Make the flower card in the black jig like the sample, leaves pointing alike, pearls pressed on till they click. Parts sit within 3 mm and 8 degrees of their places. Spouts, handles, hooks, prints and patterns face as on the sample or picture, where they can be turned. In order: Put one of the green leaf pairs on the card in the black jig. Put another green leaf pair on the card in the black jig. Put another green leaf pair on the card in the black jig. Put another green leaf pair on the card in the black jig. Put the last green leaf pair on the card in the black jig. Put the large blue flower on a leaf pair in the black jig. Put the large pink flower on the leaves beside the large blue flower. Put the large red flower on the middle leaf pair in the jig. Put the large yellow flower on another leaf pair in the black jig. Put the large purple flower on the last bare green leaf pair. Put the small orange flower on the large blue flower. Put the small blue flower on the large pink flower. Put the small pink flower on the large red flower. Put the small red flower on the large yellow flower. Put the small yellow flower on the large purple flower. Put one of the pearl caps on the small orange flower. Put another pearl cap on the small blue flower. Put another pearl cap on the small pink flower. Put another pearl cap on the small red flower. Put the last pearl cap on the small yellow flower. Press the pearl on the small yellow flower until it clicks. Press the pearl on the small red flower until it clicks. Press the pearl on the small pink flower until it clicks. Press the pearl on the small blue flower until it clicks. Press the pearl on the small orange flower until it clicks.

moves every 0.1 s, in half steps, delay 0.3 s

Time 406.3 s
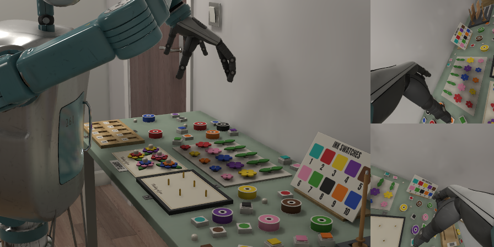C516 R512558575500600500600500490096t515488623i521606624m504606625e477524506 L500559677500600500400500509072t515512623i516394624m506456574e435553721

hold
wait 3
Re498500500 Le494494502
hold
hold
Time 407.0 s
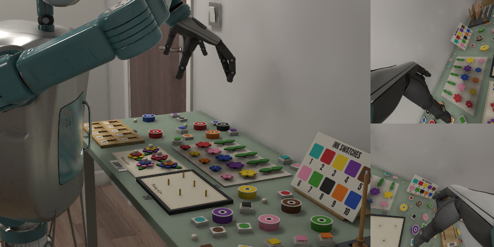C516 R512558575500600500600500490096t515488623i521606624m504606625e477524506 L500560677500600500400500509072t515512623i516394624m506456574e434554721

hold
hold
Re498500500 Le494494500
hold
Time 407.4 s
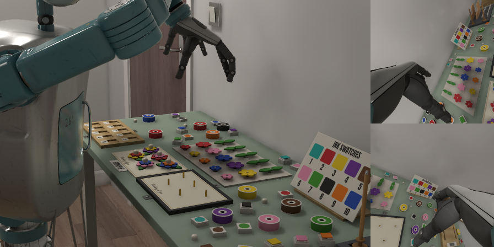C516 R512558575500600500600500490096t515488623i521606624m504606625e477524506 L500560677500600500400500509072t515512623i516394624m506456574e434553721

hold
hold
hold
hold
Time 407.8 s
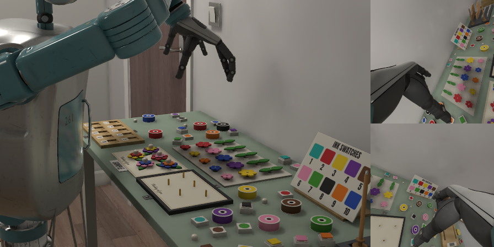C516 R512558575500600500600500490096t515488623i521606624m504606625e477523506 L500559677500600500400500509072t515512623i516394624m506456574e433552721

hold
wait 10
Re502500500 Le506506498
hold
Re502500500 Le508510498
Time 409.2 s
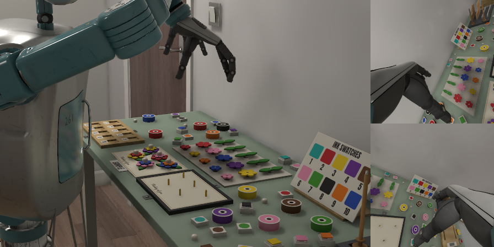C516 R512558575500600500600500490096t515488623i521606624m504606625e477524506 L500560677500600500400500509072t515512623i516394624m506456574e433552721

hold
Re500498500 Le510510498
Le514514496
Le516518497
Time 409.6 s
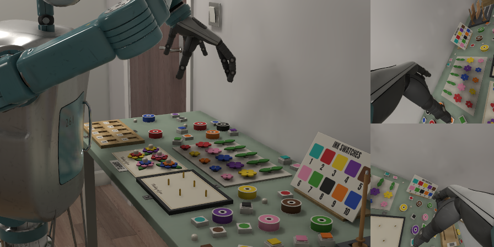C516 R512558575500600500600500490096t515488623i521606624m504606625e477524506 L500559677500600500400500509072t515512623i516394624m506456574e434553721

Le520520495
R500500498 L502502498t500497501i500502501e520520495
R494500488500496500500 L508510492500506500500t500492501i500508501e508512498
R487500474500492500500 L519520485500514500500t500489501i500511501e502506500
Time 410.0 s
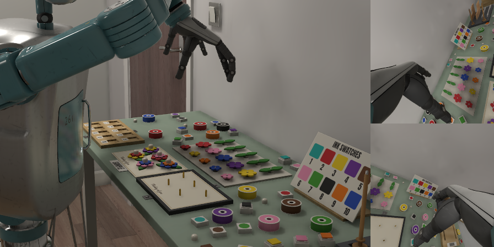C516 R512558575500600500600500490096t515488623i521606624m504606625e477523506 L500560677500600500400500509072t515512623i516394624m506456574e437556721

R478500451500488500500 L533538471500522500500t500489500i500512500e506504498
R470500433500486500500 L547552460500526498500t500488500i500513500e516508495
R465500421500484500500 L556562452498528498500t500488500i500514500e530522489
R461500417500484500500 L560566448498528498500t500486500i500514500e549544480
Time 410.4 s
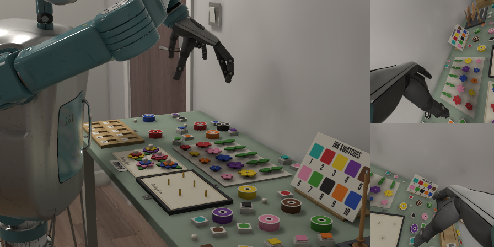C516 R510558572500600500600500494096t515488623i521606624m504606625e476524503 L503563675500600500401500516057t515503624i516405625m506456574e439559720

R461500415500484502500 L562568446498528498500t500488500i500513500
R461500415500484502500 L560570444500528498500t500489500i500512500
R459500415500484502500 L560570446500528498500t500491500i500510500
R459500415500484500500 L560568448500528498500t500491500i500504500e554562452
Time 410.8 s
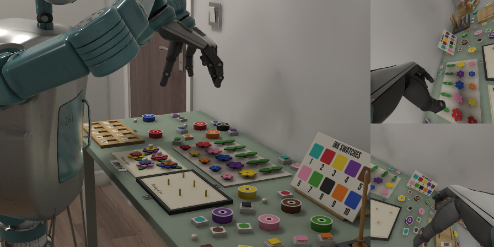C516 R503558555501600500600499506096t515488623i521606624m504606625e468528485 L515576665500600499406500535034t515488624i516422625m506456574e445564718

R461500417498484500500 L560568448498528498500t500499500i499500500e550558448
R461500415498486502500 L560570448498528498500t501493498i501509498m500500499
R461500415500486502500 L560570448500528498500t500499500i500501500m500500501
R461502415500484500500 L560568448500528498500t500496500i500503500m500500501
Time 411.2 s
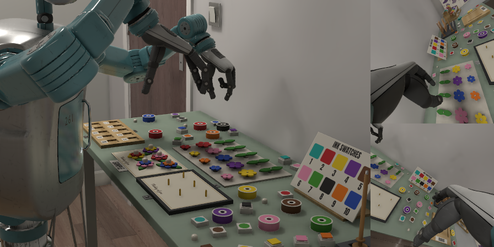C516 R494558537501600500598499517096t515488623i521606624m504606625e454534468 L527590654501600499416501554018t515477624i516432625m506456574e458577709

R461514415500484500500 L562568446500528498500t501486497i501512497m500500498
R461528417500484502500 L562568448498528498500t499500500i499499500m500500499
R463548421500484502500 L560568448498528498500t500492498i500507498m500500498
R467558427498484500500 L560568450500526498500t499506502i499492502m500500501
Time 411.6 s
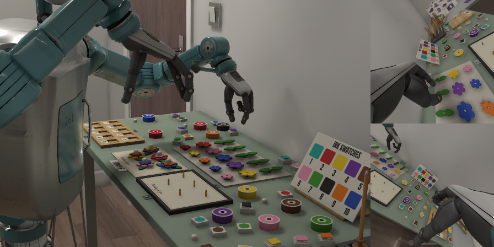C516 R486559519501600500596499528096t515488623i521606624m504606625e433542456 L540605643501600498429502570012t516473624i516435625m506456574e467586697

R474554443498488500500 L558564450500526498500
R483538461500490500500 L554558454500526498500
R493520480 L539546465500524498500m500500501
L527530479500518496500
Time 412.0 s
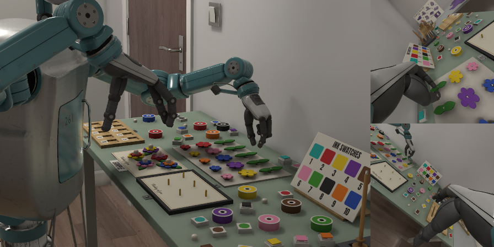C516 R479569503500600500592500539096t515488623i521606624m504606625e408549451 L553619632501600497444503583007t515469624i516438624m506456573e477589683

L512514490498510498500
R500500502
hold
hold
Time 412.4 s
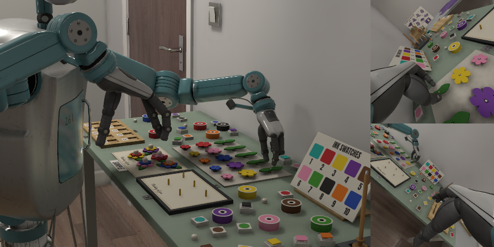C516 R477573499500600500591500542096t515488623i521606624m504606625e399551452 L560628625501600497458504591012t515472625i515434625m506456574e485588671

hold
L502508500502500498500
L502516500
L502520500
L500520500
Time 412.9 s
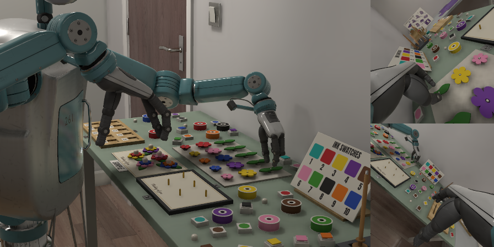C516 R477573500500600500591500542096t515488623i521606624m504606625e399551452 L560628625501600496458504591012t515473625i515434625m506456574e485588670

L500514500
L500508500
L500504500
hold
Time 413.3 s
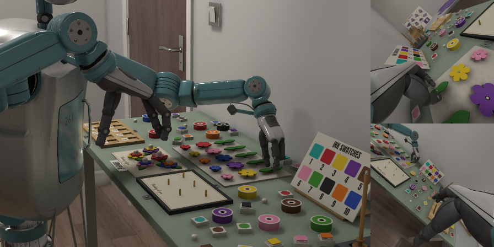C516 R477573500500600500591500542096t515488623i521606624m504606625e399551452 L561632625502600497458504591012t515473625i515434625m506456574e485589669

hold
Lt500494500i500505500
hold
Lt500494500i500505500
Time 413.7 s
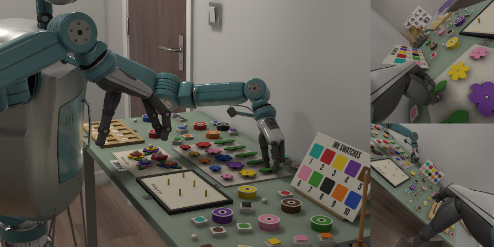C516 R477573500500600500591500542096t515488623i521606624m504606625e399551452 L561633625502600497458504591012t515473625i515434625m506456574e485589669

Lt500495500i500505500
Lt500499499i500501499
Lt500499499i500501499m500500499
hold
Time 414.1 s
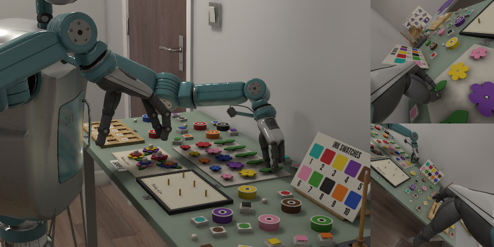C516 R477573500500600500591500542096t515488623i521606624m504606625e399551452 L561633625502600497458504591005t515467625i515438626m506456574e485589669

Lm500500498
hold
L500498500
L500496500
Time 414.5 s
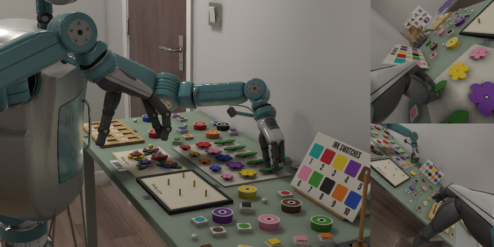C516 R477573500500600500591500542096t515488623i521606624m504606625e399551452 L561633625502600497458504591005t515467624i515439625m506456573e484589669

L500494500
L500490500
L500484500
L494474494500504500500
L483464483500512500500
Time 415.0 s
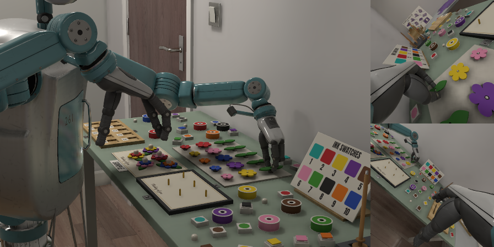C516 R477573500500600500591500542096t515488623i521606624m504606625e399551452 L561632625502600497458504591005t515467624i515439625m506456573e485589669

L465462465500522500500
L446466446500530500500
L430476432500534502500
L423488423500534502500
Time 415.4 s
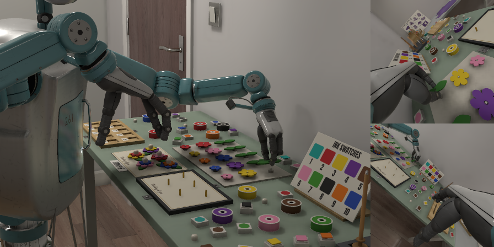C516 R477573500500600500591500542096t515488623i521606624m504606625e399551452 L558626623502600497464504593005t515467624i515439625m506456573e485588670

L419496419500536502500
L419500419500536500500
L419504419500534502500
L419508419498534502500
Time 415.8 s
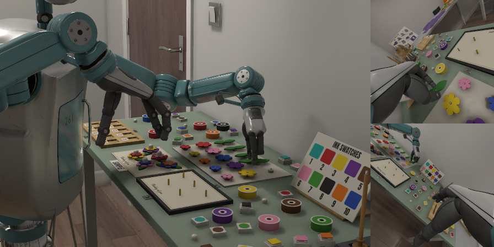C516 R477573500500600500591500542096t515488623i521606624m504606625e399551452 L544622608501600497487503599005t515467624i515439625m506456573e484590669

L421514423498534502500
L425520425500534500500
L436520438500532500500
L456516454500528500500
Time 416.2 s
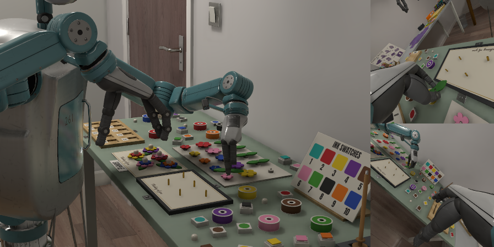C516 R477573500500600500591500542096t515488623i521606624m504606625e400551452 L527623591500600496512504599005t515467624i515439625m506456573e483595663

L475512475500518502500
L490506490500508502500
hold
hold
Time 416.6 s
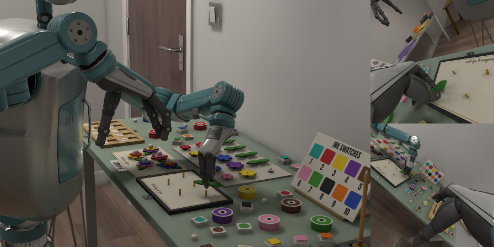C516 R477573500500600500591500542096t515488623i521606624m504606625e400551452 L515627580499600497533503594005t515467624i515439625m506456573e482598655

L500506502
L500512502498498500500
L500516502
L500514500
L500514500
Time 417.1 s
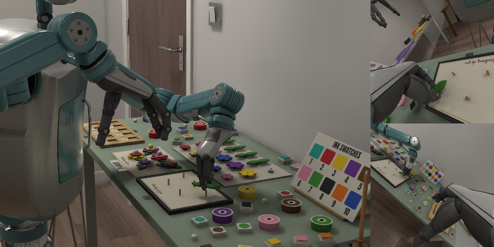C516 R477573500500600500591500542096t515488623i521606624m504606625e400551452 L514627579499600497535503594005t515467624i515439625m506456573e482598654

L500514500
L500510500t500499500
L500506500t500501500i500499500
Lt500502500i500498500
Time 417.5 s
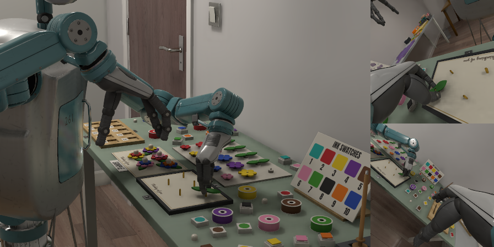C516 R477573500500600500591500542096t515488623i521606624m504606625e399551452 L514630579499600496534504594005t515467624i515439625m506456573e481599655

Lt500502500i500497500
Lt500503500i500497500
Lt500504500m500500501
Li499498500
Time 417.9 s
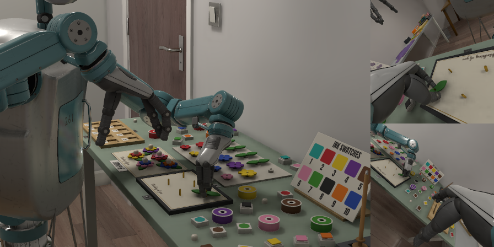C516 R477573500500600500591500542096t515488623i521606624m504606625e399551452 L514632579499600496534504594006t515468624i516438625m506456573e481600655

hold
Lm500500501
Li500499500e508490508
Le517472523
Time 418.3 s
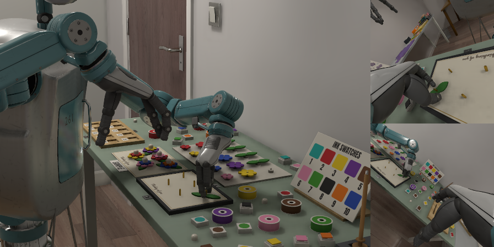C516 R477573500500600500591500542096t515488623i521606624m504606625e399551452 L514632579499600496534504594012t515472624i515435625m506456573e481600655

Le525456531
L500500500e527448531
Le527446527
Le525446523
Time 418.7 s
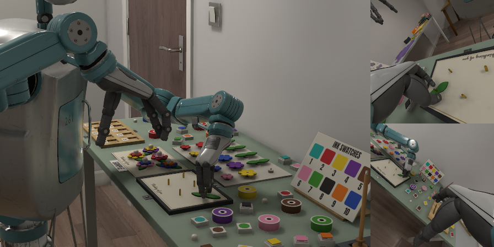C516 R477573500500600500591500542096t515488623i521606624m504606625e400551452 L514632579499600496534504594013t515473624i515434625m506456574e482597657

Le523444519
Le522442513
Le520442509
Le518442505
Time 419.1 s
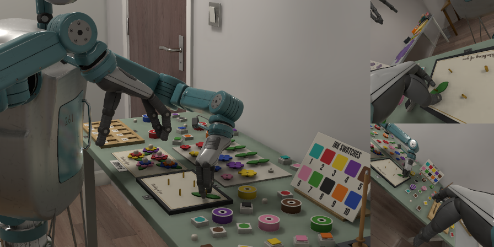C516 R477573500500600500591500542096t515488623i521606624m504606625e400551452 L514632579499600496534504594013t515473624i515434625m506456574e488586662

Le516442499
Le514444494
Le510460494
hold
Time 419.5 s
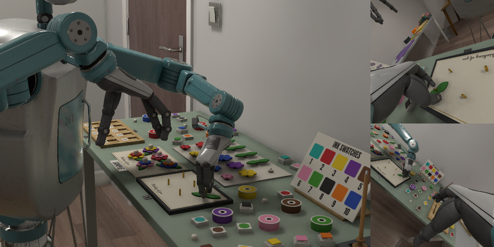C516 R477573500500600500591500542096t515488623i521606624m504606625e400551452 L514632579499600496534504594013t515473624i515434625m506456574e492574664

hold
hold
L500492500
L500486500
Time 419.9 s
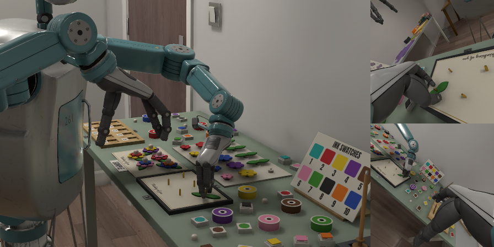C516 R477573500500600500591500542096t515488623i521606624m504606625e400551452 L514632579499600496534504594013t515473624i515434625m506456574e494566663

L500476500
L502472502
L508468512500494500500
L517470529500486500500
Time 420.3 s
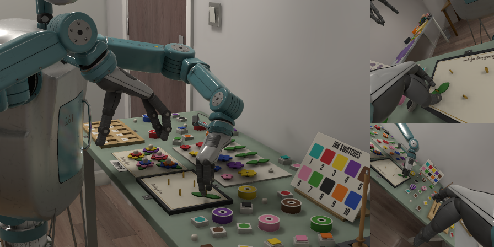C516 R477573500500600500591500542096t515488623i521606624m504606625e400551452 L514630579499600496534504594013t515473624i515434625m506456574e494565664

L532474551500478500500e488476548
L546480572500472500500e484478555
L555488584500470500500e478486561
L557496590500470500500e476494557
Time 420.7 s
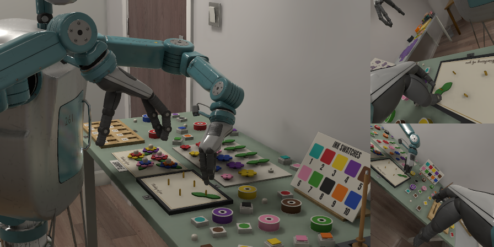C516 R477573500500600500591500542096t515488623i521606624m504606625e400551452 L517624583499600496528504596013t515473624i515434625m506456574e494562667

L559498590500470500500e476498551
L559498590500470500500e476498545
L557500590500472500500e477500539
L559502592500472500500e479502533
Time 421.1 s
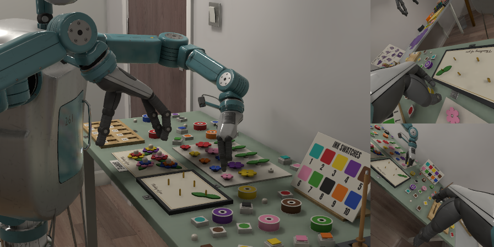C516 R477573500500600500591500542096t515488623i521606624m504606625e400551452 L528622601500600496507504600013t515473624i515434625m506456574e490559679

L559508592500470500500e483504527
L557514590502470500500
L555522586502470500500
L549526578500472500500
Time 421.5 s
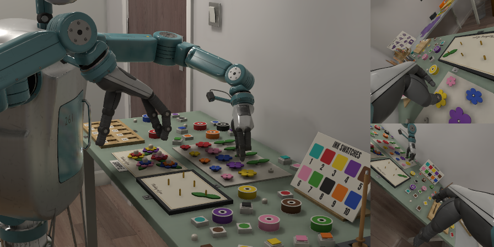C516 R477573500500600500591500542096t515488623i521606624m504606625e399551452 L540622620501600495486505599013t515473624i515434625m506456574e485559688

L538524561500476500500
L527518541502480500500
L513508518
L504504504500496498500
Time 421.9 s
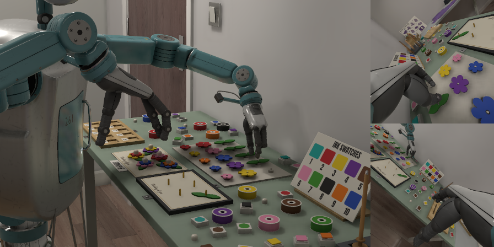C516 R477573500500600500591500542096t515488623i521606624m504606625e400551452 L551626637501600496465505594013t515473624i515434625m506456574e482561691

L500500500
L500500500500500500500
hold
hold
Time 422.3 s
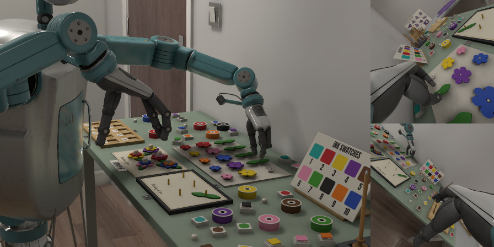C516 R477573500500600500591500542096t515488623i521606624m504606625e400551452 L553628641502600496459504591013t515473624i515434625m506456574e482563692

L500508500
L500518500
L500522500
L500520500
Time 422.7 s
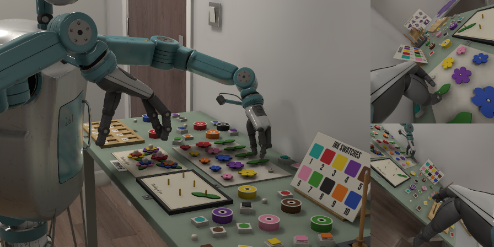C516 R477573500500600500591500542096t515488623i521606624m504606625e400551452 L554628641502600496459504591013t515473624i515434625m506456574e482563692

L500514500
L500508500
L500504500
L500502500
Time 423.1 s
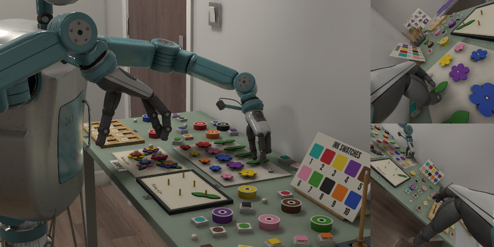C516 R477573500500600500591500542096t515488623i521606624m504606625e400551452 L553632641501600496459504591013t515473624i515434625m506456574e482565691

hold
Lt501497500i500502500
Lt500495500i500504500
hold
Lt500496500i500504500
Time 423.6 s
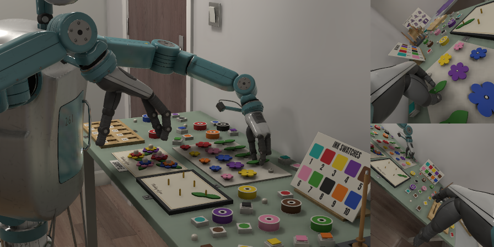C516 R477573500500600500591500542096t515488623i521606624m504606625e400551452 L553633641502600496459504591013t515473624i515434625m506456574e482566691

Lt500496500i500504500
Lt500496500i500504500
Lt500499500i500501500
Lm500500499
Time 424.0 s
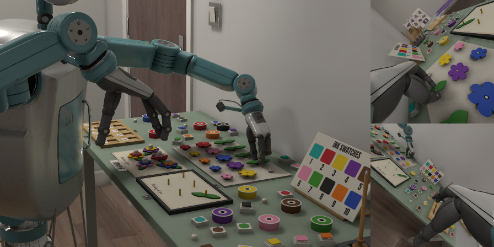C516 R477573500500600500591500542096t515488623i521606624m504606625e400551452 L553633641502600496459504591006t515468624i515438625m506456574e482566691

hold
Lm500500498
hold
L500500500
L500498500
L500494500
L500492500e502488500
L500488500
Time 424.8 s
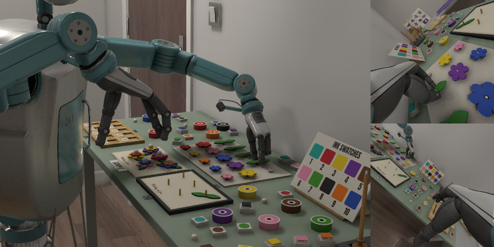C516 R477573500500600500591500542096t515488623i521606624m504606625e400551452 L553633641502600496459504591005t515468625i515439626m507456572e482566691

L500480498502498500500
L490470490502492500500
L479462477500488500500
L459462457500482500500
